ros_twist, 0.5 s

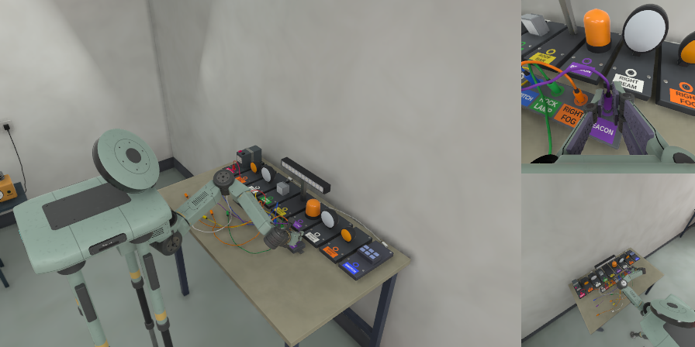R 768 -227 62, 78 28 -56, 34 -94 0, 13. Base. Camera -169 -1246 1301, 49 68 -55, 81 -59 -1

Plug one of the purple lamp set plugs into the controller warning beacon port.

twist: {linear: {x: -0.010, y: -0.003, z: 0.000}, angular: {x: 0.00, y: 0.00, z: 0.00}}
gripper: {position: 0.000}
cmd_vel: {linear: {x: 0.000, y: 0.000}, angular: {z: 0.000}}
